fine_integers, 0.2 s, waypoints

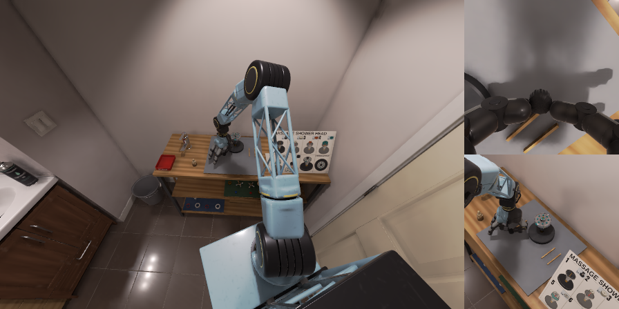R 754 -60 83, 0 0 -100, -28 96 0, 19, tips 0 -23 158, 30 99 174, 0 19 160, -30 100 173. Camera 14 173 909, 63 -25 -73, -37 -93 0
75447,-6020,8338,4509,-31066,-38,1925,0,-2349,15784,3034,9854,17419,0,1906,16001,-3034,10032,17339

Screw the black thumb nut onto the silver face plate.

75937,-6709,9588,5480,-30907,-36,477,0,-1952,15587,3034,10087,17355,0,1400,15793,-3034,10068,17327
